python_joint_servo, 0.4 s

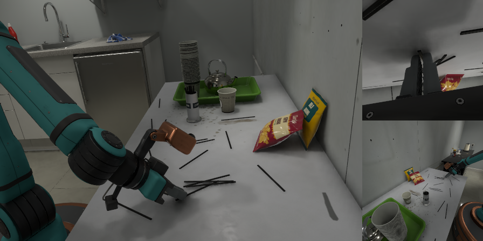R joints 8 -8 137 60 47 -106, 562 75 16, 38 59 -71, -84 54 1, 4. Camera 857 -414 431, -44 81 -38, 89 44 -11
arm.servo_j([0.137, -0.139, 2.388, 1.050, 0.828, -1.853])
arm.gripper.move(0.004)

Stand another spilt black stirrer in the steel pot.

arm.servo_j([0.051, -0.172, 2.308, 0.729, 0.840, -1.347])
arm.gripper.move(0.006)
